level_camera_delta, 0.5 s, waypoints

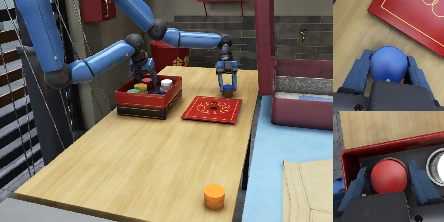R -101 434 1378, 15 85 50, 95 1 -31, 60. L 265 489 1386, 2 85 -52, -100 0 -4, 52. Base. Camera 526, -1 39 92, 100 4 0

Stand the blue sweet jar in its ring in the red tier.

R514410444500517500518 L430418475500504500490 B500500500
